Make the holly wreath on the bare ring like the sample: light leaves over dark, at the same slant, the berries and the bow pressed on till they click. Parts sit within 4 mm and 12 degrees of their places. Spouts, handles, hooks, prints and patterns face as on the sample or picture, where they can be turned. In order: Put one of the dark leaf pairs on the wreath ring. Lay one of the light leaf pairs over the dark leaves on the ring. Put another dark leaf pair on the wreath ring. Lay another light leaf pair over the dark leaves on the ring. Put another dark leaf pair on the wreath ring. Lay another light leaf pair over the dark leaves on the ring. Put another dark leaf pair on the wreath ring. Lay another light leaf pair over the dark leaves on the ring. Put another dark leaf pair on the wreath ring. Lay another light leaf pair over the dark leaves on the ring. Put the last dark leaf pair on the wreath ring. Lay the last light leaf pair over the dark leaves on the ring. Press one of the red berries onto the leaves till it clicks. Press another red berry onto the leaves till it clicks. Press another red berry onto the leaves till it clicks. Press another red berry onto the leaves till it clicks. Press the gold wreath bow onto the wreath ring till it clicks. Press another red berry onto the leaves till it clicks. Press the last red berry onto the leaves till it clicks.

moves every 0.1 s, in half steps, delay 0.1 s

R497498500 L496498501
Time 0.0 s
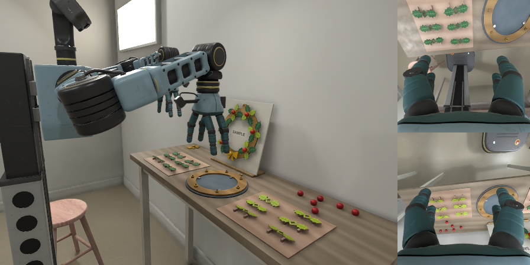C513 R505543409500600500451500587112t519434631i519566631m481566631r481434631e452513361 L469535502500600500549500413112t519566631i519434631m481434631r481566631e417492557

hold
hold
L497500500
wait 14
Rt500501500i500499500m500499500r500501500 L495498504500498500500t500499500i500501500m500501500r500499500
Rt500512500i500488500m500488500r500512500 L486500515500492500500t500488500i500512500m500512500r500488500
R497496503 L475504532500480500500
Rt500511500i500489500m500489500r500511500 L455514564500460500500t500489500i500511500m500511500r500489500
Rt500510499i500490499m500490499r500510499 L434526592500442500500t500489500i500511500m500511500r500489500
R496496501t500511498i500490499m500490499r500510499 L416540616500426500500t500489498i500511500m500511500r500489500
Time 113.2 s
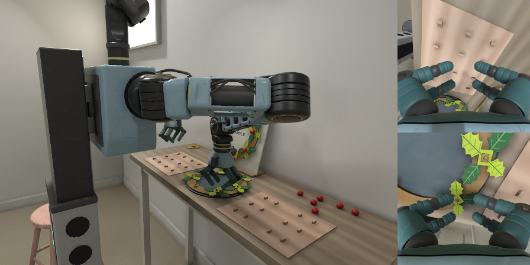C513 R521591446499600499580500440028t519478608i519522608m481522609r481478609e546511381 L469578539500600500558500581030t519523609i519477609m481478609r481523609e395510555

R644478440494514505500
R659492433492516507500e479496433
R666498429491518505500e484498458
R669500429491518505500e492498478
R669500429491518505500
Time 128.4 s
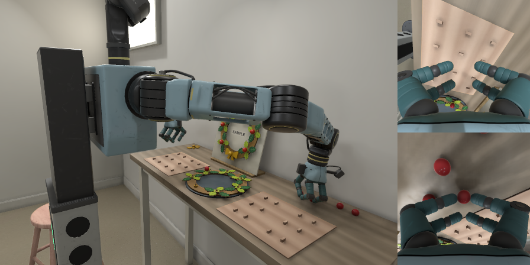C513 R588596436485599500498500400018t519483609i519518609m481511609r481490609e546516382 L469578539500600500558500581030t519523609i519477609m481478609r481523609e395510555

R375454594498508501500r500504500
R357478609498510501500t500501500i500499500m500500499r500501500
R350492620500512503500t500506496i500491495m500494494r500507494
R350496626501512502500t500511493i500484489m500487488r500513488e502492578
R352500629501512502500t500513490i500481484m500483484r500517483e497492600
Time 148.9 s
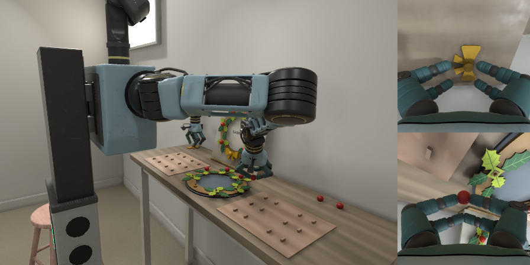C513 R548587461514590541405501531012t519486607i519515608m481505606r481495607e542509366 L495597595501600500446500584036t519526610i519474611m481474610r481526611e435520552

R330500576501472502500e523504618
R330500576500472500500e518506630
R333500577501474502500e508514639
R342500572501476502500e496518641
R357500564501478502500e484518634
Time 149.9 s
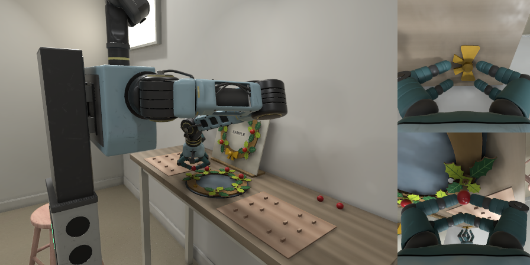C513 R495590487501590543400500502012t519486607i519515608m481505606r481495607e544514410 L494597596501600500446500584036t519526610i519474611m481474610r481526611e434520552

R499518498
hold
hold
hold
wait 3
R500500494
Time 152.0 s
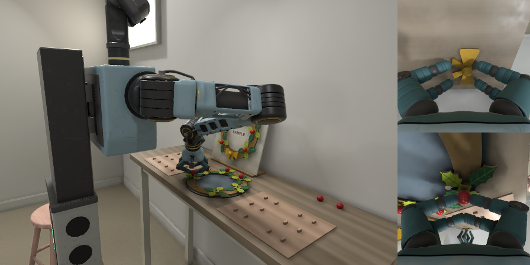C513 R495594486501590543400500502012t519486607i519515608m481505606r481495607e544517410 L493599596500600500446500584036t519526610i519474611m481474610r481526611e434521552

R500506497 L499512496
R499508498 L500512497
R499512498 L499510496
R499514498
R500514497 L497502497
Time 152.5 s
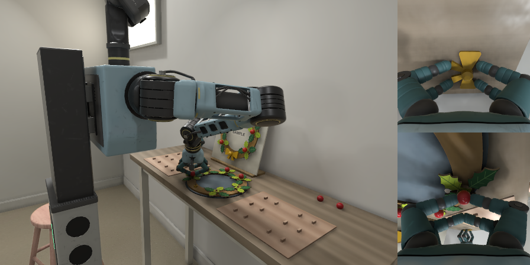C513 R495595486501590543400500502012t519486607i519515608m481505606r481495607e544518410 L493602596500600500446500584036t519526610i519474611m481474610r481526611e435523551

R500516497
R500516497e497504505
R500518497
R502500499
hold
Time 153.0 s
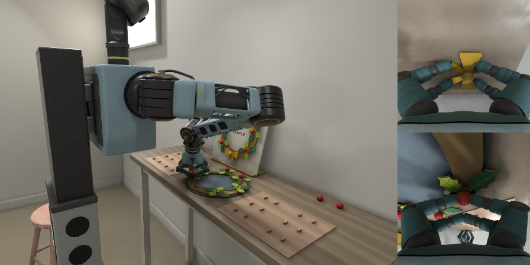C513 R495596486501590543400500502012t519486606i519515606m481505606r481495607e543518411 L493602595500600500446500584036t519526610i519474611m481474610r481526611e435523551

hold
hold
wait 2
R499500498t500509494i500484489m500488490r500512489 Lt500498499i500502499m500502499r500498499
R499498498t500504498i500493496m500495496r500506496 L500500497t500496499i500503499m500503499r500497499
R499496498t500499500i500501500m500501500r500499500 L500502497
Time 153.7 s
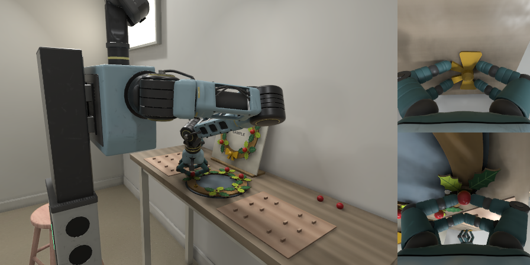C513 R495596486501590543400500502013t519486607i519515607m481505607r481495607e544518411 L493602596500600500446500584035t519525610i519474610m481474610r481526610e435523551

R500492497t500497500i500503500m500503500r500497500 Lt500496499i500503499m500503499r500497499
R500478497t500496500i500505500m500504500r500495500 Lt500498499i500502499r500498499
R500464497t500491500i500508501m500514500r500486500 L497500497t500497498i500504498m500504498r500496498
R510456494t500492501i500508501m500514501r500486501
R524458487499504498500t500496501i500503501 L497496497
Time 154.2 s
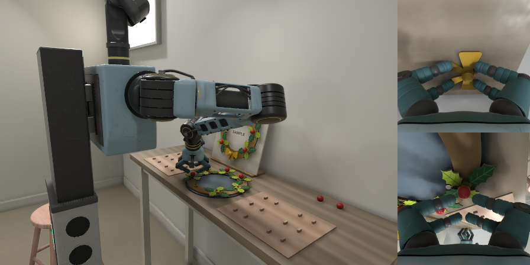C513 R495592486501590544400500502026t519479608i519521608m481513607r481487608e544517410 L493602596500600500446500584030t519522609i519476609m481477609r481524609e435523551

R548470476497510500500t500500501m500506501r500494501 L497494497
R573484468497516500500m500503501r500497501 L497490497
R595494460497520500500 L499490496t500496499i500503498m500504498r500497498
R610498452497522500500e512484410 L500484494i500504498m500505498r500496498
R616498447497524500500 L499472490500502500500i500505497m500506497r500495497
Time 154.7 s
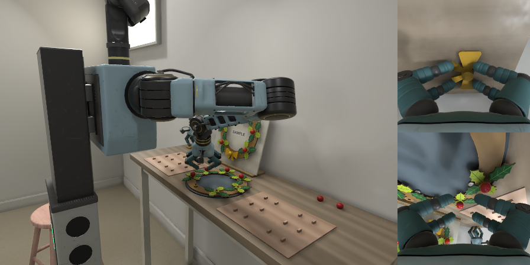C513 R507587481504591542401500510029t519477609i519523609m481522609r481478609e546513400 L493601596500600500446500584027t519521608i519478608m481478608r481522609e435522551

R618498447496524501500 L498456483500504500500t500495498i500506497
R618500447494524500500 L500436455500514500500i500507497m500507497r500494497
R620498449494524500500 L501422422500524500500t500494497i500507496m500508496r500493496
R618500447494526500500 L503434378500538500500
R618498447496526501500 L504456343500550500500t500493496i500509495m500509495r500492495
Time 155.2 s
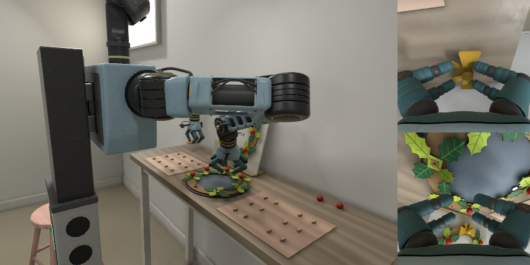C513 R532587470510592538404500527029t519478609i519523609m481522609r481478609e546510382 L494591588500600501453499589027t519521609i519478609m481478608r481522609e428516554

R618498447497526500500 L504480316498558501500
R620498449497526500500e489490457 L505492305498562501500i500510494m500511494r500490495e483494505
R620500449497526500500e489490467 L506498301498562501500e503496500
R621498450496524501500 L505500299497564500500t500492495i500511493m500512493r500489494e524498497
R620498449496524501500 L505502299496564501500e543498494
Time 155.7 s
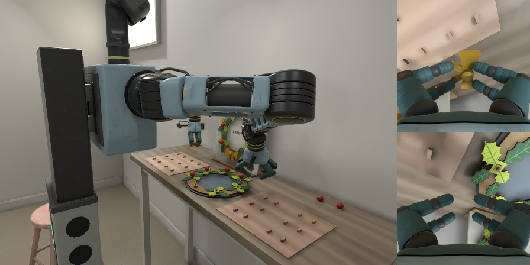C513 R556587460516593533410500543029t519478609i519523609m481522609r481478609e544510370 L494587552500600502491498600027t519521609i519478609m481478609r481522609e420512556

R620498449496524501500 L505500299496564501500e560500490
R620498449496526501500 L505500299497564503500e582502481
R620498449496526501500 L505500299498564501500e597502471
R618498450496526501500 L504502298498564501500e612504461
R618498450496524501500 L504502298497564500500e621504447
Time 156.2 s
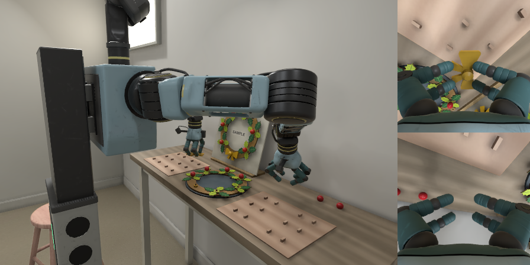C513 R580587449519594528419499558029t519478609i519523609m481522609r481478609e542509367 L495587512500600502535498594027t519521608i519478609m481478609r481522609e432511553

R618498450497524500500 L504502298497564500500e628508431
R618498450497524500500 L504500300497564500500
R614498451497524500500 L504502310497560500500
R609500455496524501500 L503504327497556500500
R593512461496522501500 L501518364497544500500
